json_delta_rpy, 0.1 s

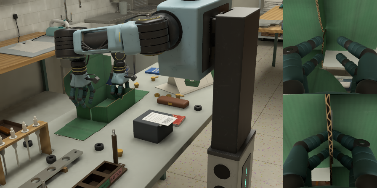R 505 -228 18, 0 1 -100, -2 100 1, 0, tips 19 -4 130, 19 8 131, -19 8 128, -19 -5 127. L 516 34 91, 1 -5 -100, -2 100 -5, 24, tips 19 20 131, 19 -20 131, -19 -20 131, -19 20 131. Base. Camera -419 1114 662, 48 -80 -36, -86 -50 -4

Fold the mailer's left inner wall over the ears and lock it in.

{"left": {"position": {"x": -3.3, "y": 20.8, "z": -2.6}, "rotation": {"roll": -3.6, "pitch": 0.0, "yaw": 0.0}}}
